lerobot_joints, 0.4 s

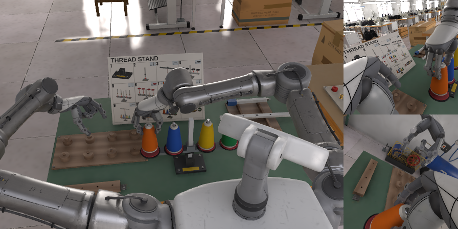R joints 97 29 -77 105 82 -51 28, 552 188 204, 1 0 -100, 27 96 0, 34, tips 14 24 134, 26 73 135, 7 75 135, -12 47 60. L joints 75 97 -70 105 144 -52 -17, 567 367 244, -17 -45 -87, -81 57 -14, 47, tips 12 -8 134, 16 -94 136, 7 -47 80, -11 -43 72. Torso joints 559. Base. Camera -358 210 1028, 76 -9 -64, -12 -99 -1
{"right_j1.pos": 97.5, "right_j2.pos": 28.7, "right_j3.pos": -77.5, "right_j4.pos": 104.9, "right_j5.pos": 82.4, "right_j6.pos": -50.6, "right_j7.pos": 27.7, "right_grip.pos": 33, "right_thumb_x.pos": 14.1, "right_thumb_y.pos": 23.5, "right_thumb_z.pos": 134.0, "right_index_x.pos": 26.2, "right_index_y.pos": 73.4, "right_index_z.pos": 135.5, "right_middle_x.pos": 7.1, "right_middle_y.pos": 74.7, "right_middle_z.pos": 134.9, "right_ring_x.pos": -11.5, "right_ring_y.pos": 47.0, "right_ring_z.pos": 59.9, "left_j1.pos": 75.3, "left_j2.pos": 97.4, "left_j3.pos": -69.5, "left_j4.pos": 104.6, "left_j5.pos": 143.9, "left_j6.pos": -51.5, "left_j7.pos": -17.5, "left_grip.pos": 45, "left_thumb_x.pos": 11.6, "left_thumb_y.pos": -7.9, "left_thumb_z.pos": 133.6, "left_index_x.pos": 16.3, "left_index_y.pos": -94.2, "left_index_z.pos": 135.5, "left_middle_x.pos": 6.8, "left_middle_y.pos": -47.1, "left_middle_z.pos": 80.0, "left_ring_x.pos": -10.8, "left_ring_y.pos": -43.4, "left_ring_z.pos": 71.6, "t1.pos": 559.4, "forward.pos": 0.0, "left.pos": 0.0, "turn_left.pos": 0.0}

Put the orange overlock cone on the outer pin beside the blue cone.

{"right_j1.pos": 96.6, "right_j2.pos": 28.4, "right_j3.pos": -78.0, "right_j4.pos": 104.7, "right_j5.pos": 81.3, "right_j6.pos": -50.1, "right_j7.pos": 27.6, "right_grip.pos": 19, "right_thumb_x.pos": 15.2, "right_thumb_y.pos": 43.7, "right_thumb_z.pos": 129.8, "right_index_x.pos": 24.4, "right_index_y.pos": 64.0, "right_index_z.pos": 133.0, "right_middle_x.pos": 6.5, "right_middle_y.pos": 65.3, "right_middle_z.pos": 131.9, "right_ring_x.pos": -11.0, "right_ring_y.pos": 46.3, "right_ring_z.pos": 60.2, "left_j1.pos": 75.3, "left_j2.pos": 97.4, "left_j3.pos": -69.5, "left_j4.pos": 104.6, "left_j5.pos": 144.0, "left_j6.pos": -51.5, "left_j7.pos": -17.5, "left_grip.pos": 45, "left_thumb_x.pos": 11.7, "left_thumb_y.pos": -8.4, "left_thumb_z.pos": 133.6, "left_index_x.pos": 16.3, "left_index_y.pos": -93.8, "left_index_z.pos": 135.5, "left_middle_x.pos": 6.8, "left_middle_y.pos": -47.1, "left_middle_z.pos": 80.0, "left_ring_x.pos": -10.7, "left_ring_y.pos": -43.4, "left_ring_z.pos": 71.7, "t1.pos": 559.4, "forward.pos": 0.0, "left.pos": 0.0, "turn_left.pos": 0.0}
